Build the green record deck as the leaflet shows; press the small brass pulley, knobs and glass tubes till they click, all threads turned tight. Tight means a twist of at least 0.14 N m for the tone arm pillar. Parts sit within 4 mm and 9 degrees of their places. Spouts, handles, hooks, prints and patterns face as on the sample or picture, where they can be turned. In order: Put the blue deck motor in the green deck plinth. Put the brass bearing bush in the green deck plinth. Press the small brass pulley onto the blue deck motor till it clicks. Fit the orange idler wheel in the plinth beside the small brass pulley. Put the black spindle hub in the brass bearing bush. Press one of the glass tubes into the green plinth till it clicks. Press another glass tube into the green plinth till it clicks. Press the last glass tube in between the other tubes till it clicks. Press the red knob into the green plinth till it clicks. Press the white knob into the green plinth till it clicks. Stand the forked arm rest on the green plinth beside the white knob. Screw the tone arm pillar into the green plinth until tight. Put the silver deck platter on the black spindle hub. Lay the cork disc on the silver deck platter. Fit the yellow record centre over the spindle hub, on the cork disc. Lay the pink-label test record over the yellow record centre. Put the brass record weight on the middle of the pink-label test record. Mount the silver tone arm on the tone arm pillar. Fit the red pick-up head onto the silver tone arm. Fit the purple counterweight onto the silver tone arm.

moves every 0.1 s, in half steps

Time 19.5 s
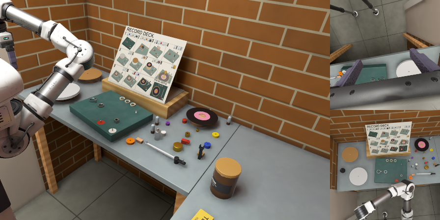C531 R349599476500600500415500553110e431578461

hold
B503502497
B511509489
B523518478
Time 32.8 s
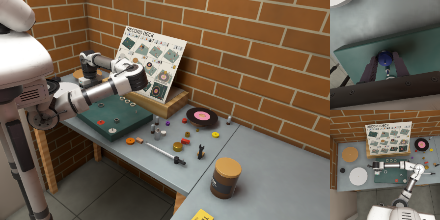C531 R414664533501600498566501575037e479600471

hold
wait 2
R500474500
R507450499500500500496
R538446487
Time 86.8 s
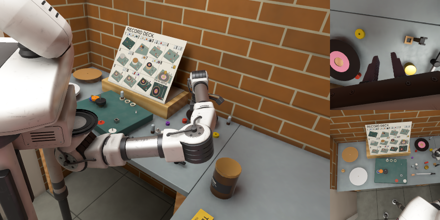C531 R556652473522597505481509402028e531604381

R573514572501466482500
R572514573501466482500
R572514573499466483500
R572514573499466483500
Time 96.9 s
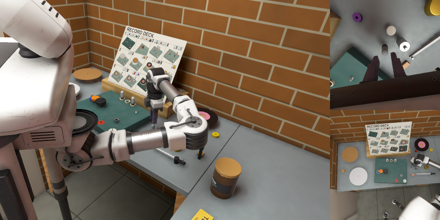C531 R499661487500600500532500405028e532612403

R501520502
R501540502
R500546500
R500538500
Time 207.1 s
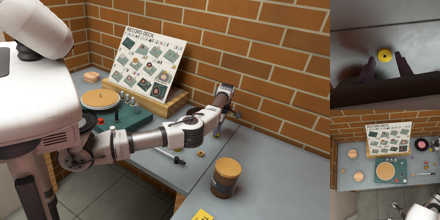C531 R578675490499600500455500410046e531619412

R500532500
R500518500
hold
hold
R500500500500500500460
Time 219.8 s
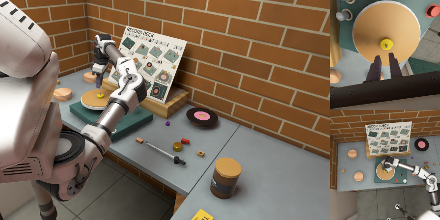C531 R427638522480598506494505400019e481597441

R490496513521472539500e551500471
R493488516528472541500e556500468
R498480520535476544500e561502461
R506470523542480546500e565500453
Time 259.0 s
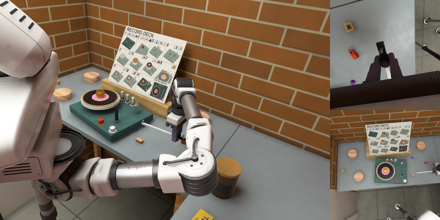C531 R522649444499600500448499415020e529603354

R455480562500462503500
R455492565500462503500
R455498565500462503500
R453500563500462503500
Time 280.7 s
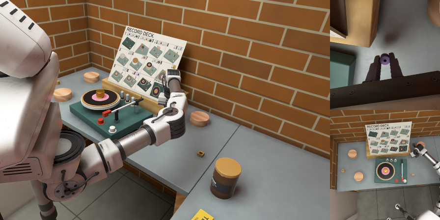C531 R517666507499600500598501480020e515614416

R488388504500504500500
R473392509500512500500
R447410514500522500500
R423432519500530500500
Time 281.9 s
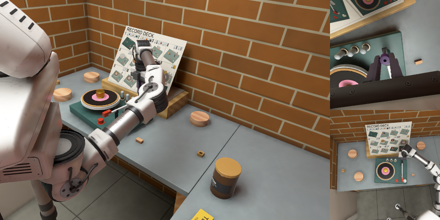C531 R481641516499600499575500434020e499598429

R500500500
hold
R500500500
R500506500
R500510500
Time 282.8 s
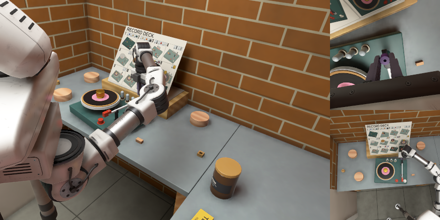C531 R481644516499600500575500434020e500599429

R500512500
R502512499
R500514500
R500514500
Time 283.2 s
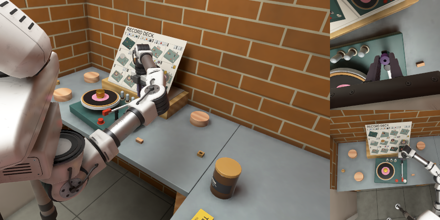C531 R481646516499600500575500434020e500600429

R500516500
R500514500
hold
hold
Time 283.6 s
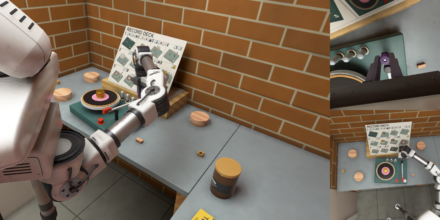C531 R481648516499600500575500434020e500601429

R500500500
hold
hold
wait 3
R499504498
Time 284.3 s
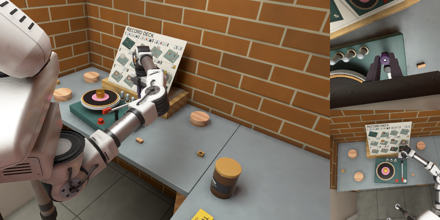C531 R481648516499600500575500434020e500601429

R499508498
hold
hold
hold
R499504498500500500510
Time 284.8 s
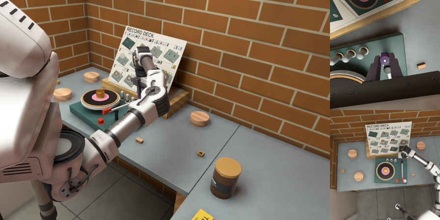C531 R481648516499600500575500434020e501601429

R499502498500500500506
hold
hold
hold
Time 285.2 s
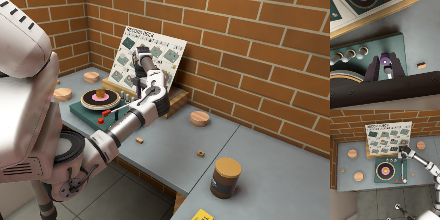C531 R481649516499600500575500434026e501601428

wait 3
R498480501
R499460498
R492436491
R487428477
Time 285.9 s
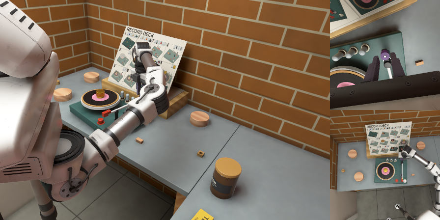C531 R480642515499600500575500434026e500598428

R474432459
R466448445
R469466448
R477476462
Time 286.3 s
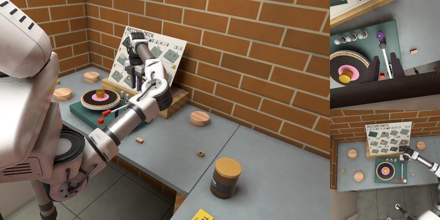C531 R475630506500600500575500434026e502591422

R486490480
R495496491
hold
R500500500
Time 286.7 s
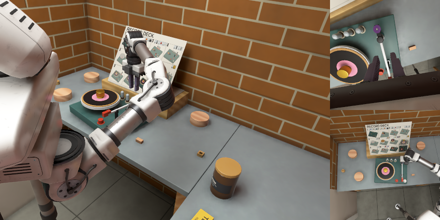C531 R473629503500600500575500434026e503589420

hold
hold
hold
hold
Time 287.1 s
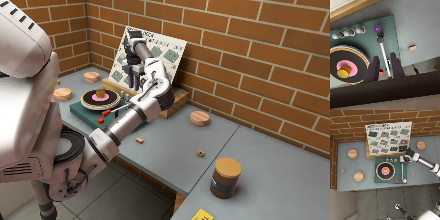C531 R473629503500600500575500434026e503589420

hold
hold
hold
hold
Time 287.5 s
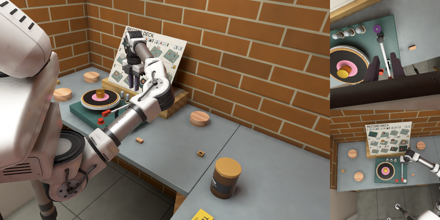C531 R473629503500600500575500434026e503589420

done
